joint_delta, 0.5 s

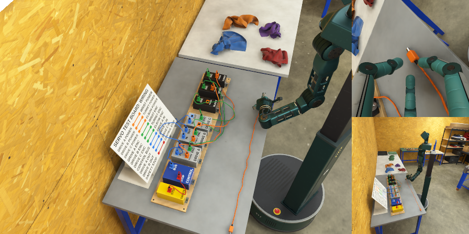R joints -61 -11 80 -80 -108 -66, 320 8 50, 49 -56 -67, -42 52 -74, 32, tips 0 -24 153, 21 12 152, -21 12 152. Torso joints 806. Base. Camera -354 1190 1556, 49 -38 -78, -66 -75 -5

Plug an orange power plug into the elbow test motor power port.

R517503487502512502499t500500500i500500500m500500500
